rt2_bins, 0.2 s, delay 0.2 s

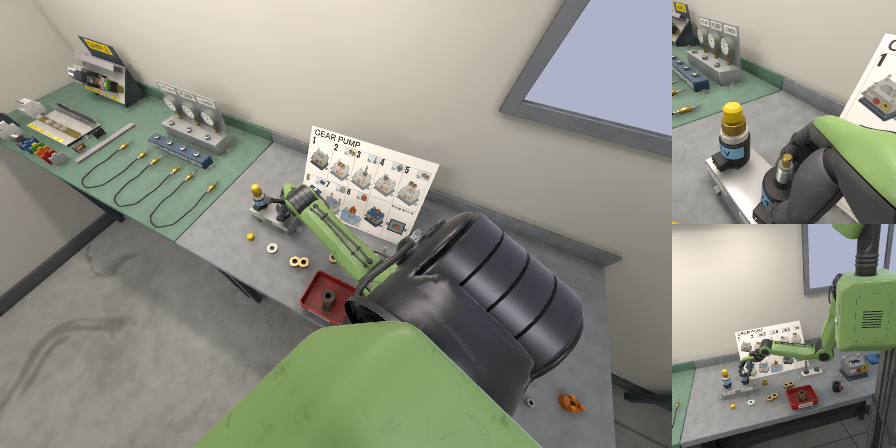R 581 -250 990, 29 30 -91, 72 -70 0, 39, tips 14 20 124, 24 73 125, 6 74 125, -11 43 55. Head -43 58. Camera 101 -47 1658, 39 -36 -84, -68 -73 0

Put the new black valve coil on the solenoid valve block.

0 128 129 154 128 128 125 131 128 126 128 128 130 128 128 129 128 128 127 130 128 128
